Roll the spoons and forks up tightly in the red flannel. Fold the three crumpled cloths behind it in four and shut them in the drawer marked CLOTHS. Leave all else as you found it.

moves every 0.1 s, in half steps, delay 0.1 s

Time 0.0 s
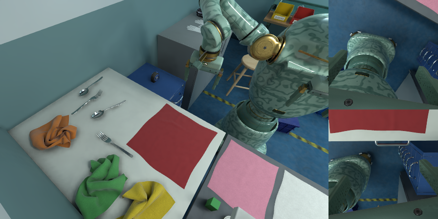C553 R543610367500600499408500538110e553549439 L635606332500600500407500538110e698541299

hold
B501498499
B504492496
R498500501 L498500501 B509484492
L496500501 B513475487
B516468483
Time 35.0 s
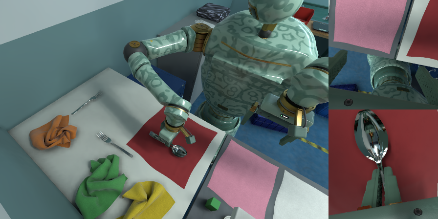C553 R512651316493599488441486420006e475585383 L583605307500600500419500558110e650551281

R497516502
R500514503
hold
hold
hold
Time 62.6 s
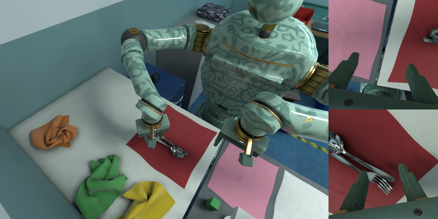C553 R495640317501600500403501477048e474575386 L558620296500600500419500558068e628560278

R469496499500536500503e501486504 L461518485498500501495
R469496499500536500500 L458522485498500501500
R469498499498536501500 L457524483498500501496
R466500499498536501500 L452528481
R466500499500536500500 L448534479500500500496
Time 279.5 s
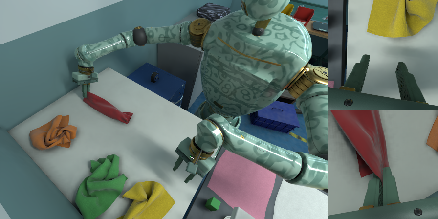C553 R402652382478588458450453427003e472601448 L521637282469591471430499571043e605590273

hold
L502498503
hold
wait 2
R500498500500500500507
hold
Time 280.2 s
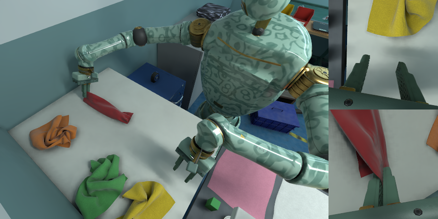C553 R402652382478588458450453427003e472601448 L521637282469591471430499571043e605590273

hold
hold
R501498502500500500509
hold
hold
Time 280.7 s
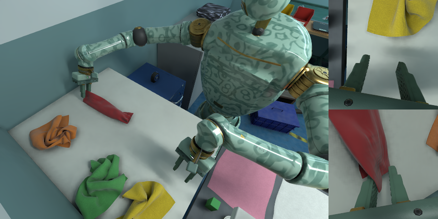C553 R402652382478588459450453427019e472601448 L521637282469591471430499571043e605590273

hold
hold
hold
R505488506
R508474514500500500506
R512460516
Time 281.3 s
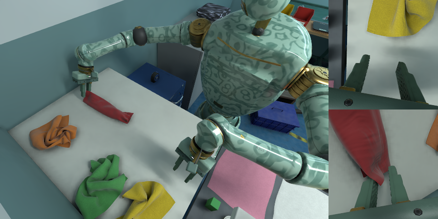C553 R402650382478588459450453427019e472601449 L521637282469591471430499571043e605590273

R515454513504500499513
R522460498515500493500e494476489
R529472482524500489514e488478461
R535482473530500487500e485480445
R538490471530500487517e486482440
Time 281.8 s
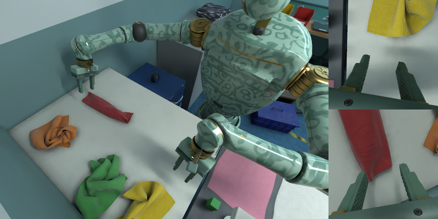C553 R408641382483594470448465422052e471596449 L521637282469591471430500571043e605590273

R541496468527498486500
R544500466525498486511
R542504470519498488500
R536508475514496492505
R527508482511496494500
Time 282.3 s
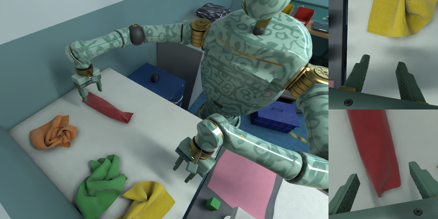C553 R418641374494599490446489416085e469593435 L521637282469591471430500571043e605590273

R520506487506496495500
R511504494
hold
hold
hold
R506514498503500498503
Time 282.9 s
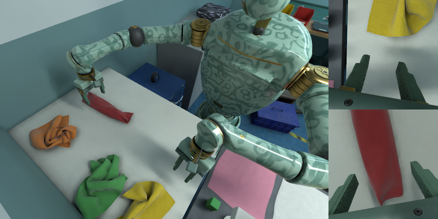C553 R422642371497600494448493415085e469593431 L521637282469591471430499571043e605590273

R511532494505500496500
R511540494508500497500 L500500500
R506540495506500498500
R506540498503500498500
R503538500503500498500
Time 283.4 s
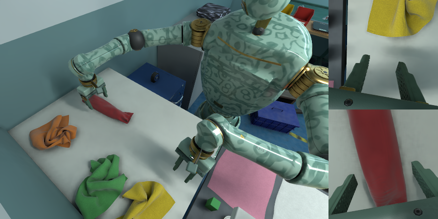C553 R423650370499600499448499414088e470596428 L521637282469591471430499571043e605590273

R501524502
hold
hold
hold
hold
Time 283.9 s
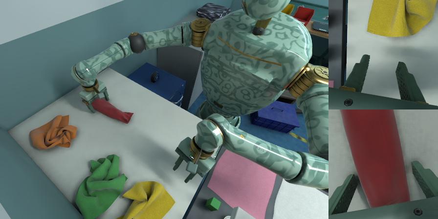C553 R424656370500600500448501414088e470598426 L521637282469591471430499571043e605590273

R502498499
hold
R502496499
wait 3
R503500500500500500497
hold
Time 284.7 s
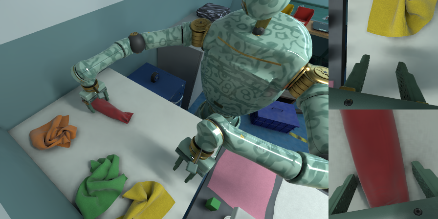C553 R424655370500600500448501414088e470598426 L521637282469591471430499571043e605590273

hold
hold
R500498500500500500497
hold
R500498500498500501497
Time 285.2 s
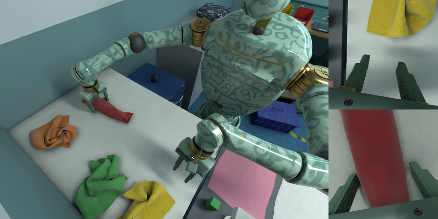C553 R424656370501600500448501415082e470598426 L521637282469591471430499571043e605590273

hold
R501498502500500500497
hold
R501498502500500500497
hold
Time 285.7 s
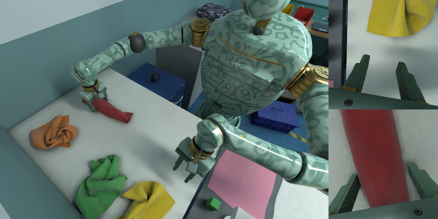C553 R424656370500600500448500415073e470598426 L521637282469591471430499571043e605590273

R501498502500500500497
hold
R500500500500500500497
hold
R502498499500500500497
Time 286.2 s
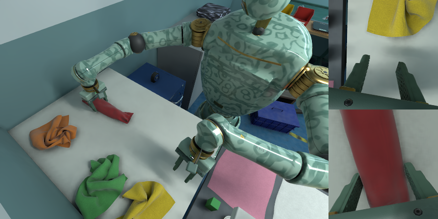C553 R424656370500600500448500415067e470598426 L521637282469591471430499571043e605590273

hold
R501498502500500500497
hold
hold
hold
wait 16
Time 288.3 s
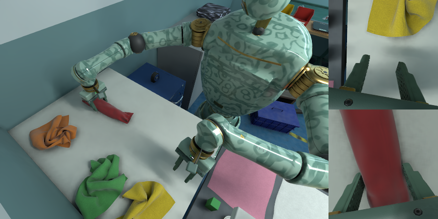C553 R424656370500600500448500415061e470598426 L521637282469591471430499571043e605590273

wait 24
R500498500500500500497
hold
R503498500500500500497
hold
R501500502500500500497
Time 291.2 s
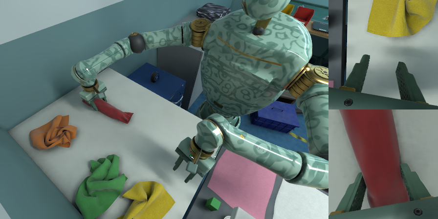C553 R424655370501600500448501415055e470598426 L521637282469591471430499571043e605590273

hold
R500498500500500500497
hold
hold
hold
R501498502498500501497
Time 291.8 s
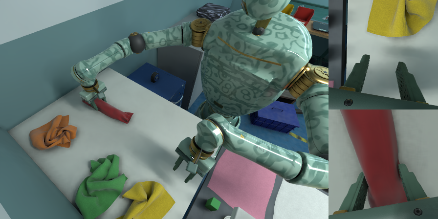C553 R424655370501600500448501415049e470598426 L521637282469591471430499571043e605590273

hold
R501500502500500500497
R500500500
R500498500500500500497
hold
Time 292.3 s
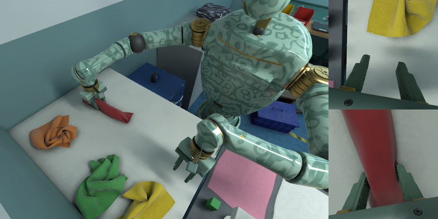C553 R424656370500600500448500415043e470598426 L521637282469591471430499571043e605590273

R501498502500500500497
hold
R503500500500500500497
hold
R500498500500500500497
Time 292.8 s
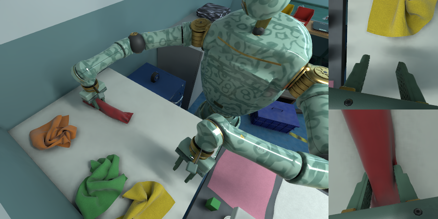C553 R424656370500600500448500415034e470598426 L521637282469591471430499571043e605590273

hold
R500498500500500500497
hold
R501498502500500500497
R501498502500500500490
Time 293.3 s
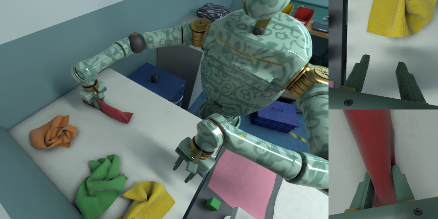C553 R424655370501600500448500415028e470598426 L521637282469591471430499571043e605590273

R501500502500500500497
hold
R500500500500500500497
hold
R503498500500500500497
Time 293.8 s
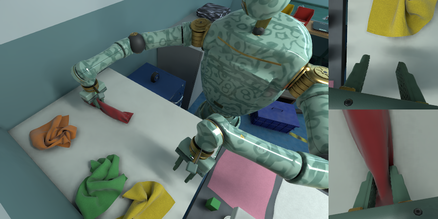C553 R424656370501600500448500415020e470598426 L521637282469591471430499571043e605590273

hold
R501498502500500500497
hold
hold
hold
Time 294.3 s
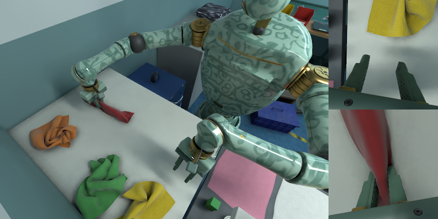C553 R424655370501600500448500415016e470598426 L521637282469591471430499571043e605590273

hold
hold
R501500502
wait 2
R501500502500500500509
hold
R501498502500500500515
hold
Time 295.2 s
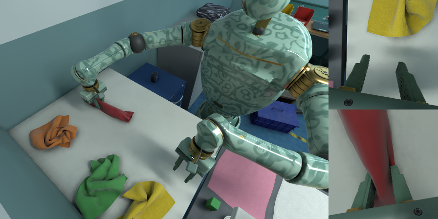C553 R424656370501600500448500415038e470599426 L521637282469591471430499571043e605590273

R500498500500500500515
R500496500
R500492500500500500513
R501476502
R503456500500500500506
